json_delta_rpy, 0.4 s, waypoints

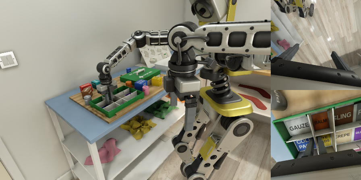R 558 -139 44, 0 0 -100, -77 -64 0, 15. L 305 343 247, 0 0 -100, 0 100 0, 110. Base. Camera 447 716 519, -5 -90 -44, -99 10 -9

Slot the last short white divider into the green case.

{"right": {"position": {"x": -5.9, "y": -5.0, "z": 64.6}, "rotation": {"roll": 0.0, "pitch": -0.1, "yaw": 1.8}}}
